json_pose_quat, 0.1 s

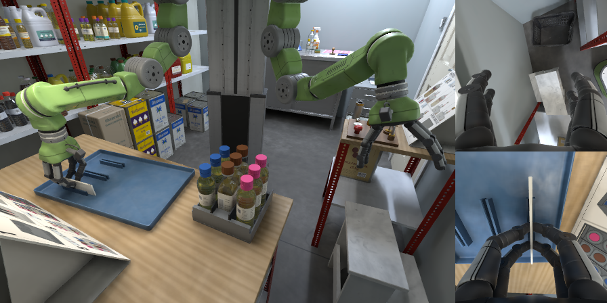R 517 -397 45, -1 -12 -99, 99 -11 0, 0, tips 18 -6 146, 18 7 146, -18 7 146, -18 -6 146. L 421 484 173, 33 27 -91, -45 -80 -40, 126, tips 18 74 147, 18 -74 147, -18 -74 147, -18 74 147. Base. Camera 942 193 472, -83 -19 -52, -22 98 -1
{"right": {"position": [0.517, -0.397, 0.045], "rotation": [0.041, 0.745, 0.664, -0.045], "gripper": 0.000, "thumb": [0.018, -0.006, 0.146], "index": [0.018, 0.007, 0.146], "middle": [-0.018, 0.007, 0.146], "ring": [-0.018, -0.006, 0.146]}, "left": {"position": [0.421, 0.484, 0.173], "rotation": [0.178, -0.940, 0.262, -0.124], "gripper": 0.126, "thumb": [0.018, 0.074, 0.147], "index": [0.018, -0.074, 0.147], "middle": [-0.018, -0.074, 0.147], "ring": [-0.018, 0.074, 0.147]}, "base": [0.000, 0.000, 0.000]}

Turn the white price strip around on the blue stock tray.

{"right": {"position": [0.517, -0.396, 0.042], "rotation": [0.041, 0.745, 0.664, -0.044], "thumb": [0.018, 0.015, 0.134], "index": [0.018, -0.023, 0.126], "middle": [-0.018, -0.026, 0.125], "ring": [-0.018, 0.026, 0.125]}}
